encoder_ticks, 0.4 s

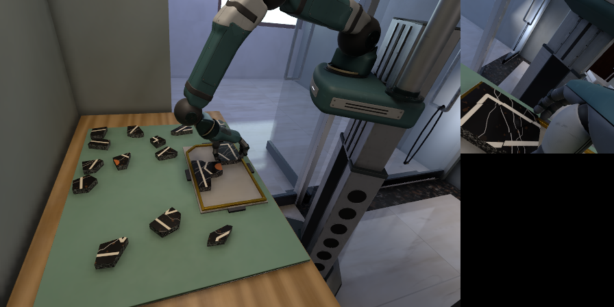R joints -35 68 86 72 -168, 372 192 47, -8 -21 -98, -89 -42 16, 70, tips 15 4 125, 21 89 125, 4 89 126. Torso joints 808. Base. Camera 261 866 515, 13 -82 -56, -97 -23 11
1650,2823,3029,2873,137,70,15,4,125,21,89,125,4,89,126,808,0,0,2048

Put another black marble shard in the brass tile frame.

1649,2792,3048,2886,137,70,15,4,125,21,89,125,4,89,126,808,0,0,2048
